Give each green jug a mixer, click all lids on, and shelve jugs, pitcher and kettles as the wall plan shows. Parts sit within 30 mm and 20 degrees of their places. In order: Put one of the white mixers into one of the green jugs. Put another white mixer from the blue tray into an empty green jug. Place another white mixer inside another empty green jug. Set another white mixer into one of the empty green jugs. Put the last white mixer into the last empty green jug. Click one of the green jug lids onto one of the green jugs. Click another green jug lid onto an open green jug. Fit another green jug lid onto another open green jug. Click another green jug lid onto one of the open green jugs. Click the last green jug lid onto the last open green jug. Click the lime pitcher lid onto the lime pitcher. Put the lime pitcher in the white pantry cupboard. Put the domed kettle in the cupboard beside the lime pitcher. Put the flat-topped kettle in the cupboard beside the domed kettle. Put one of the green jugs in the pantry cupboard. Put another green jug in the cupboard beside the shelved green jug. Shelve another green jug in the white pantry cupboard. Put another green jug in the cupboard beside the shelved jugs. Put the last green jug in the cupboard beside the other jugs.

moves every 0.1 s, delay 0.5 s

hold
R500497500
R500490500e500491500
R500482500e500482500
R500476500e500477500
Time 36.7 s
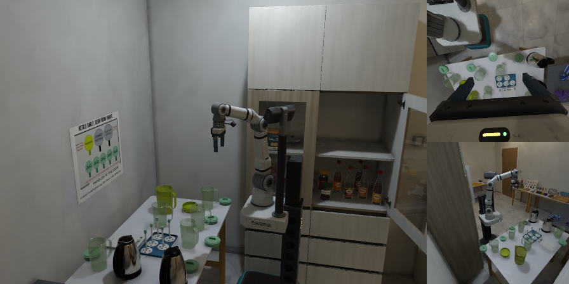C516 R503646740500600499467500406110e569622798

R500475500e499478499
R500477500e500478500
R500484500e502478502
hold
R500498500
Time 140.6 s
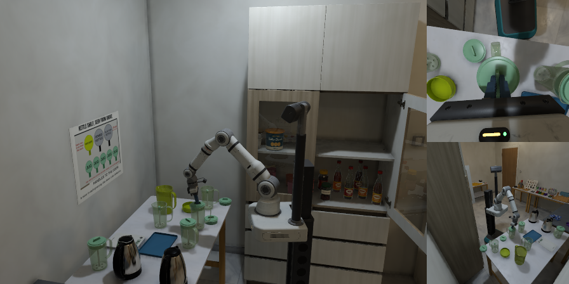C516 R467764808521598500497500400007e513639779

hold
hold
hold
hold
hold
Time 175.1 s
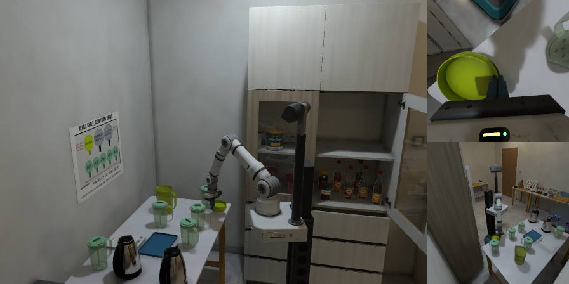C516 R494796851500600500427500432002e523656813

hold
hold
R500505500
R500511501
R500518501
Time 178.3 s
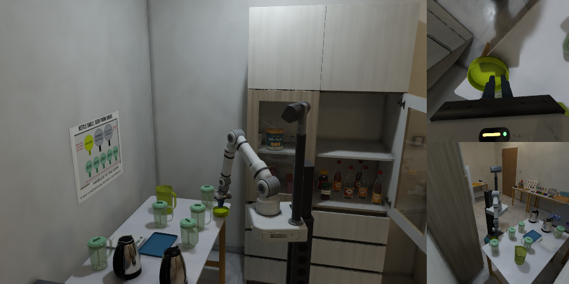C516 R507793852485597521418500443013e533648814

R519498496497504520500
R518498498496504520500
R517499499496505520500
R516500500496505519500
R514503500495505519500
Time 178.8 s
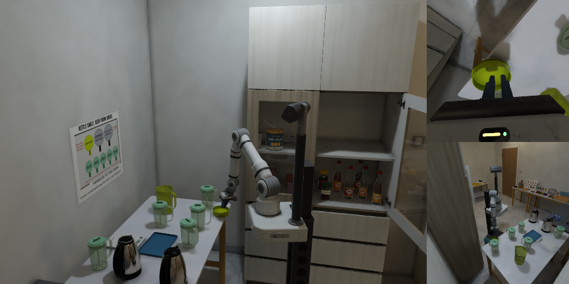C516 R513793851467591524416483448013e540647817

R512505501494504519500
R511507501494504519500
R510508502494505519500
R509509502493505518500
R508510503492504518500
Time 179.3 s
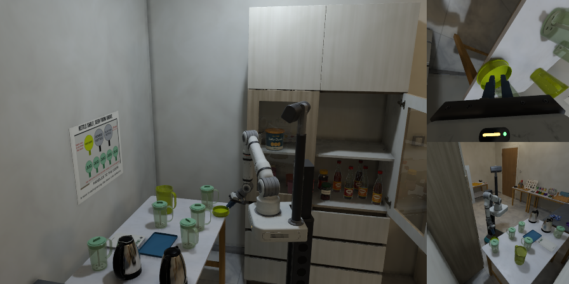C516 R522792850439576523424452457013e558653828

R508511504492504518500
R507511505493504519500
R506511506493504519500
R506512507492504518500
R506512507492503518500
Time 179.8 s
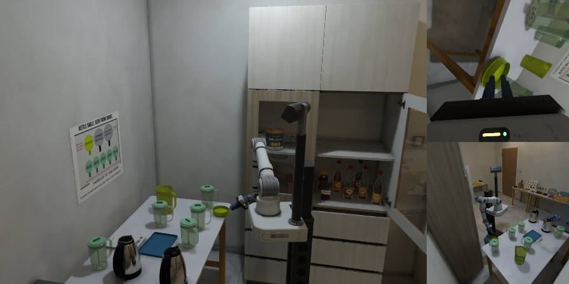C516 R528796851419555521441425470013e574669839

R506511507492503518500
R506511507492503518500
R505511507492503517500
R504509506493502514500
R503506504495502510500
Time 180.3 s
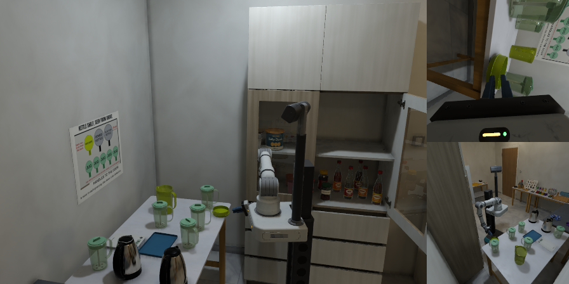C516 R531802853407531521465408483013e585690845

R502503502497501506500
hold
R500500501
hold
hold
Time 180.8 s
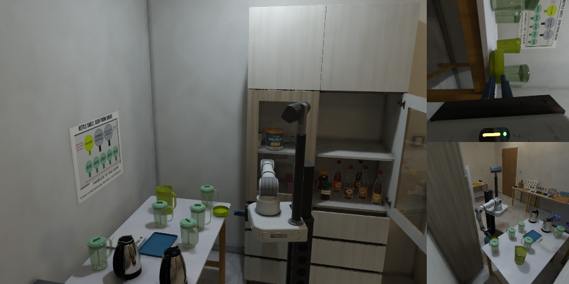C516 R534808857403503523496400498013e591711846

R497502502
R493503503
R488504504499500500500
R485503505
R484502505
R485501504
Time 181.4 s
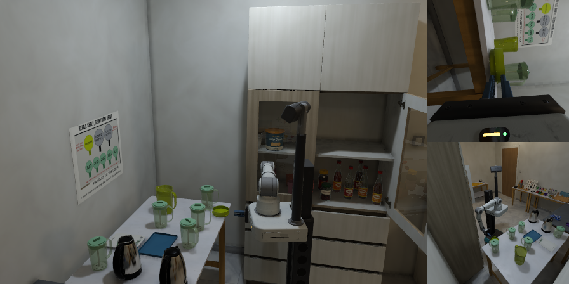C516 R534808857403500524500400500013e591714846

R488500502
R491500502
R494500501
hold
hold
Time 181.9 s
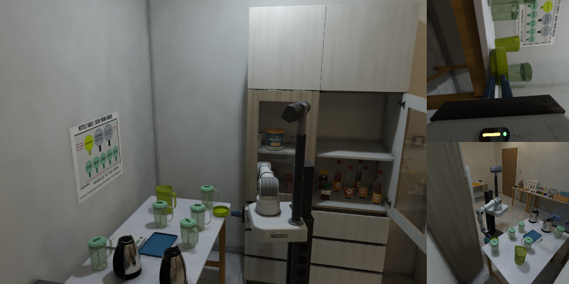C516 R527810859403500524500400500013e585716847

R501500500500500500487
hold
hold
hold
hold
hold
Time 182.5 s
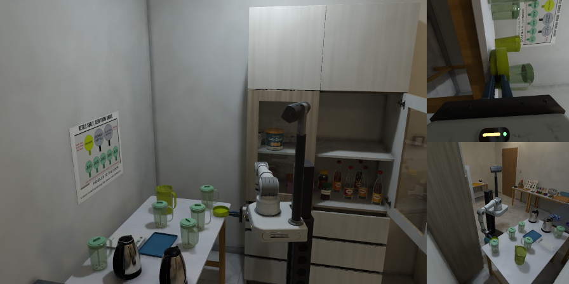C516 R524810860403500524500400500013e581716847

R500494500
R500486500
R500476500
R500469500
R500465500
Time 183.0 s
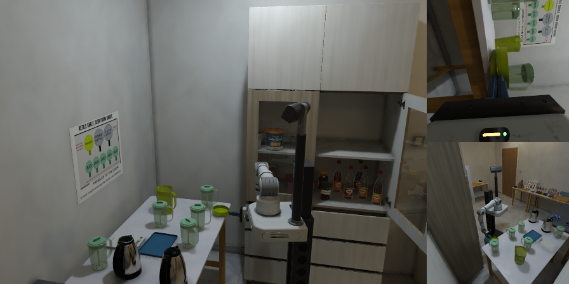C516 R524810860403500524500400500001e581716847

R499466499
R499473499
R500481500503500500500
R500490501514500497500
R500496500527500494500
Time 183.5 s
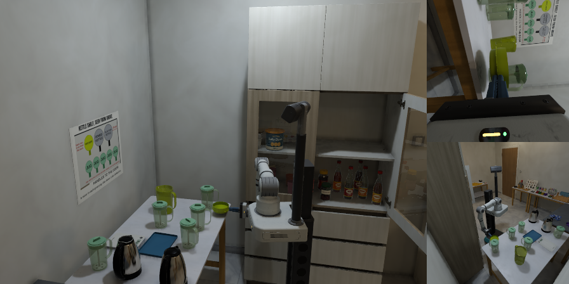C516 R524800860403500524500400500001e581707847

R500500500540500491500
R500500500547500489500
R500500500551500489500
R500499500552500488500
R500500500551500488500
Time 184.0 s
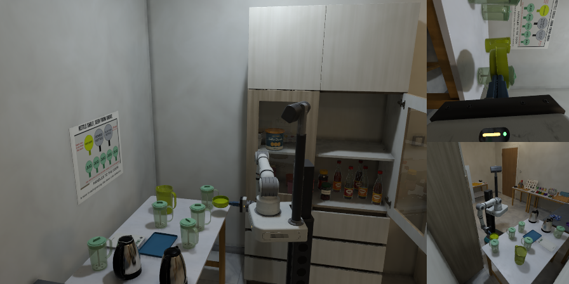C516 R524789860403500524496401488001e581695846

R500500500551500488500
R500500500552500488500
R500500500552500488500
R500500500551500488500
R500500500551500488500
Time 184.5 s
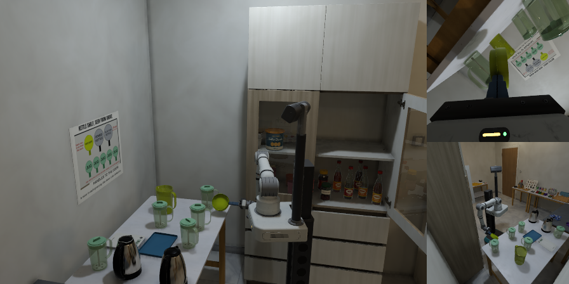C516 R524789860403500524481439423001e581695846

R500499500552500489500
R500499500552500489500
R500500500551501488500
R500500500550501488500
R500500500545500490500
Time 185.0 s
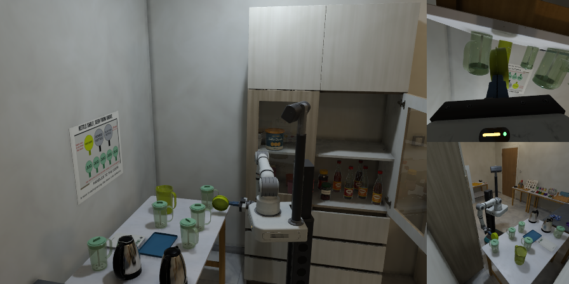C516 R524789860403501524478536409001e581695846

R500501500537500492500
R500505500522500495500
R500512500
R500522500
R500530500
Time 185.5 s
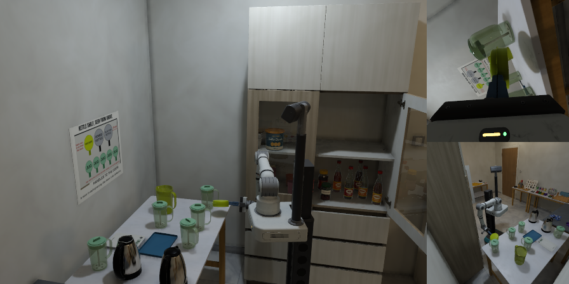C516 R524789860403500524494596474001e581695846

R500532500
R500529500
R500522500
R500514500500500500515
R500507500
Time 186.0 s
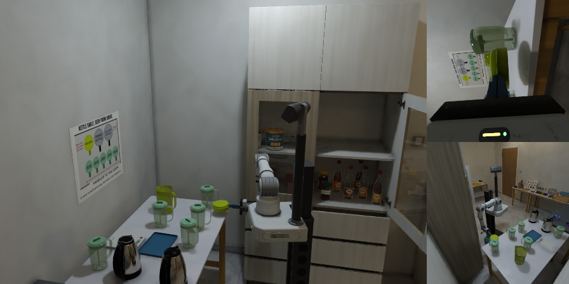C516 R524796860403500524500600500001e581700847

hold
hold
hold
hold
hold
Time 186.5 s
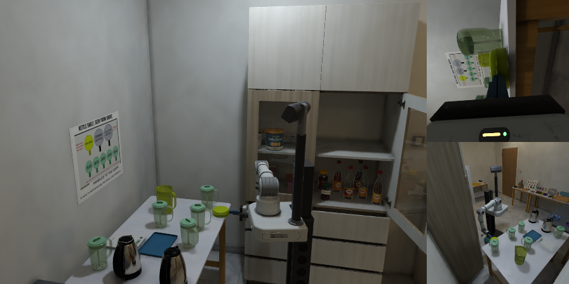C516 R524808860403500524500600500001e581713847

hold
R506499499
R513499497500500499540
R520497494499501495540
R520496493499502491540
R510497495498503486540
R498498498497503483540
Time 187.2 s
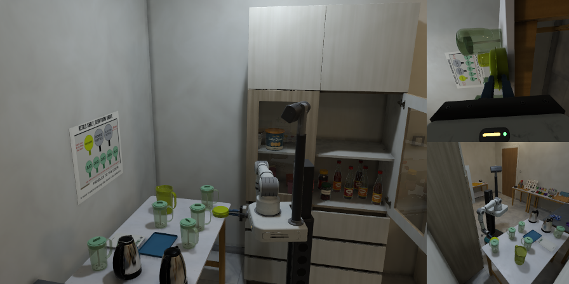C516 R524808860403500524500600500016e581714847

R490498499497503481540
R490498499497503481540
R491498498497504481540
R491497498496504481540
R491497498496503481500
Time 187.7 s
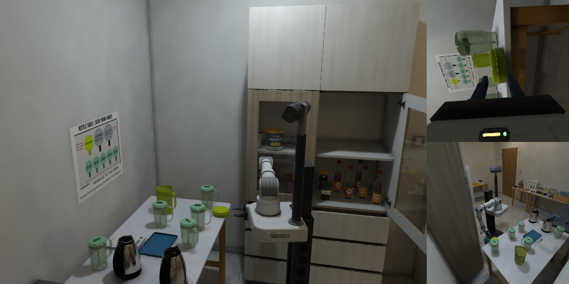C516 R532807858405515527515599497048e588706847

R491497498496503481500
R492496497497503481500
R492496497497503481500
R493496498497503481500
R493495498497503481500
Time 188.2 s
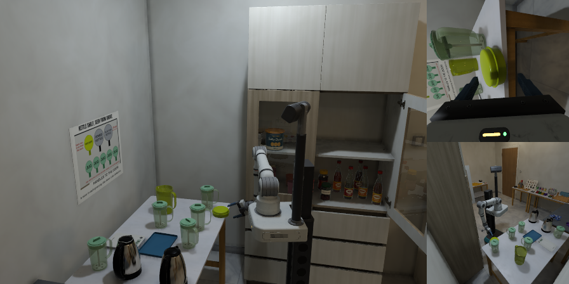C516 R527805857417547531546588489093e576686845

R494495498497503480500
R494495498497503480500
R494495499496502481500
R494494499495502481500
R493493498495502481500
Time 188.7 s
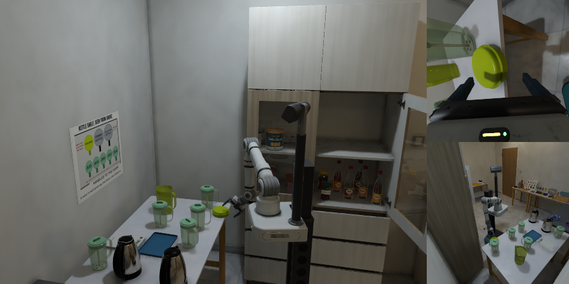C516 R523804856437571531569570481110e560668837

R490492496494502482500
R487492496492502484500
R488492499491502485500
R485492500490501487500
R479494499487500490500
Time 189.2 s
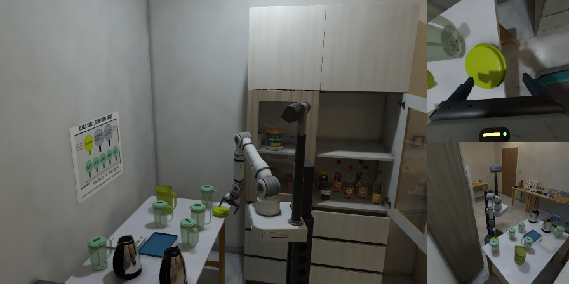C516 R519800855469591527589537473110e545655825

R478497498487499493500
R484499499491499496500
R491499499495500498500
hold
R500500500499500500500
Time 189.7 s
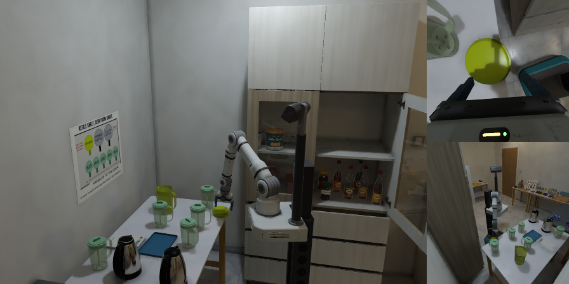C516 R513797854494599515594511467110e534651817

hold
hold
R500501500
R499506500500499500500
R499512501500498500500
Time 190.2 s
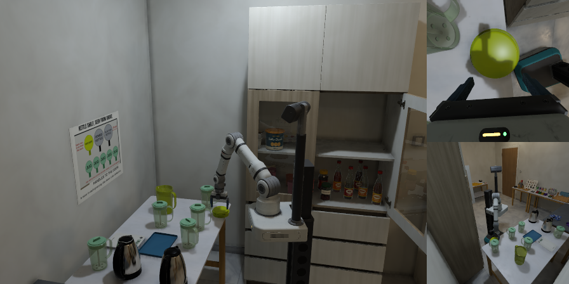C516 R506795853501600500595500467110e530654816

R499521502500497500500
R500526503500496500500
R501520506
R502509509
R502502506
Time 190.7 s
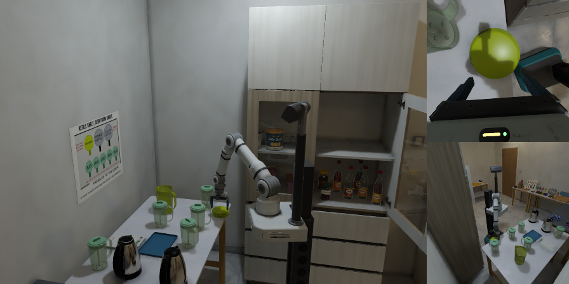C516 R506797853500600500595500468110e530655817

hold
hold
R500500500500500500493
hold
hold
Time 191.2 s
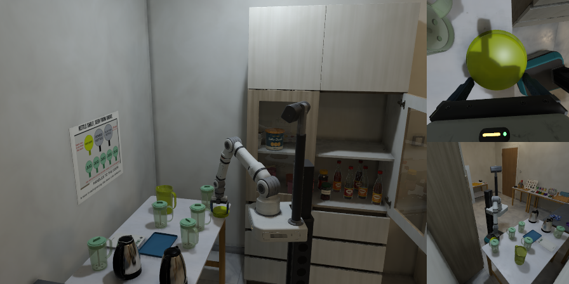C516 R506806856500600500596500472110e528663821

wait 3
R500499500500500500494
hold
hold
R500500500
hold
R500497500
R500491500
R499480500
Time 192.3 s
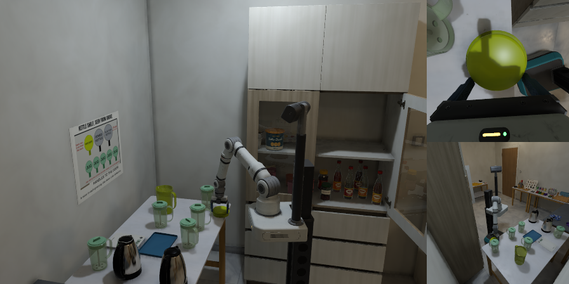C516 R506806856500600500596500472109e529663822

R499468499
R496458495500501500500
R492452492500503500500
R487449490500505500500
R483450490500506500500
R479452490500507500500
R475454490500507500500
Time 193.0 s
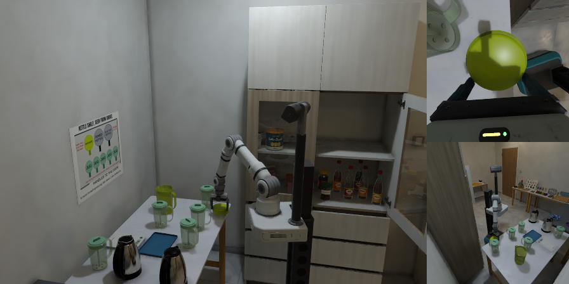C516 R506798856500600500596500472109e530657819

R470457492500507500500
R465461496500507500500
R459469503500506500500
R454478510500505500500
R453486514499505500500
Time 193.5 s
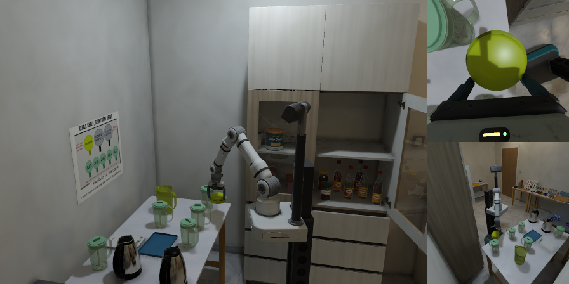C516 R498773852500600500593500464109e533640806

R455491516500506500500
R464493513500505500500
R476495508500503501500
R487497504500502501500
hold
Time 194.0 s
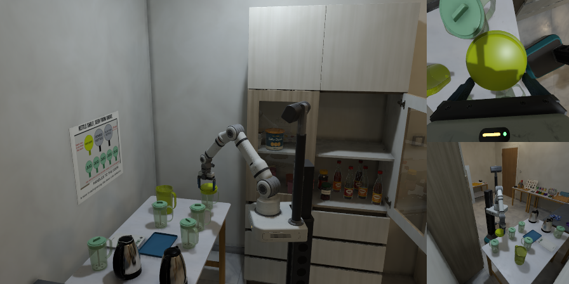C516 R482756850500600501589500454109e529637798

hold
hold
hold
B502500499
B506500496
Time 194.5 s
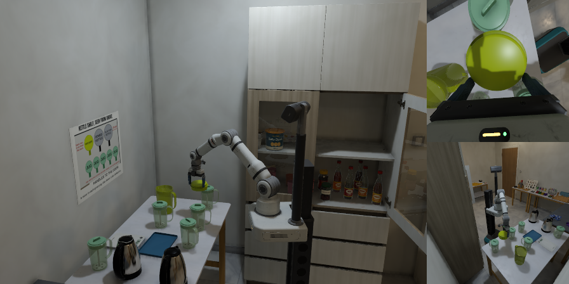C516 R463751857500600500585500447109e522645801

B513500491
B521500484
B528499477
R500501501 B534499471
B540498467
R500500501 B544498464
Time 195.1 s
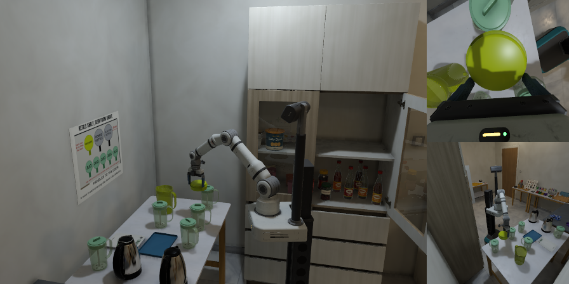C516 R462751857500600500585500447109e520645801

B548497461
B550496459
B551495459
B549495463
B547494468
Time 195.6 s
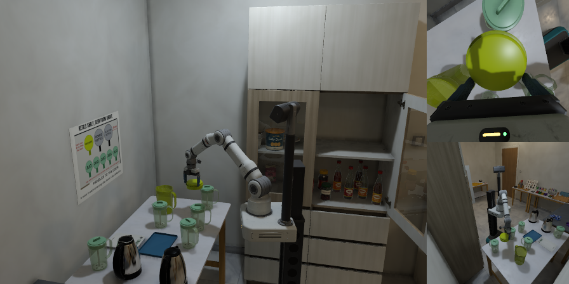C516 R454751862500600500582500443109e509645804

B544493474
B540493482
B535492488
R499499499 B529492493
B523491498
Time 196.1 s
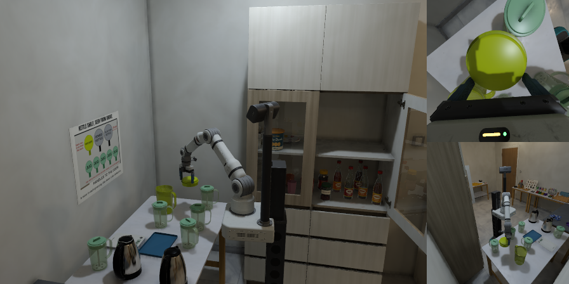C516 R444752878500600500575500434109e491645814

B516491503
B508490508
R502499499
hold
hold
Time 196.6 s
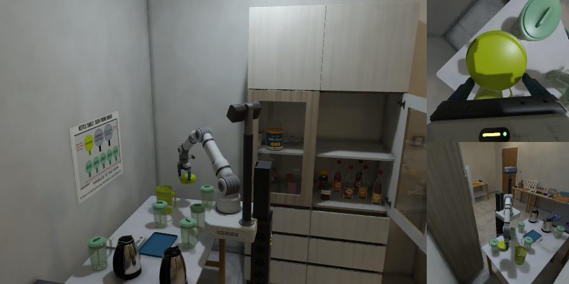C516 R438752893500600500566500425109e478645823

hold
hold
R494498499500501500500 B500500500
R486497499500502500500
R473494499500505500500
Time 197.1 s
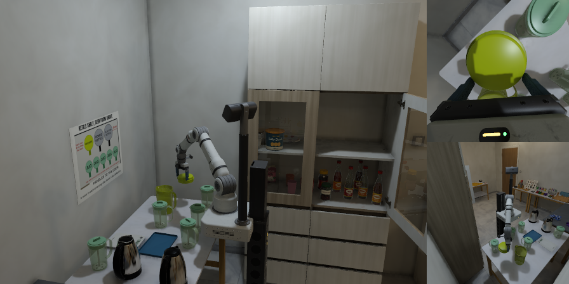C516 R434752895500600500566500425109e474645824

R461492498500507500500
R451491498501508500500
R446494499501508500500
R444497500500509500500
R445500501500509500500
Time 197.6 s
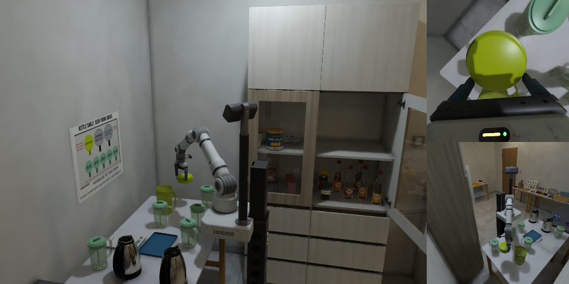C516 R431751894500600500565500424109e473646824

R448504501500509501500
R454506502500507501500
R467507503500505501500
R480506504
R491502502
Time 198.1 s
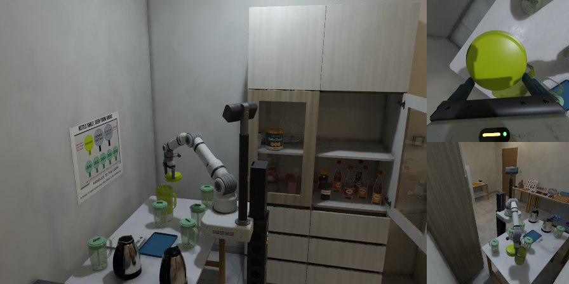C516 R407748894501600500554500416109e460656824

hold
R500499500501501500500
hold
R501499500500500500500
hold
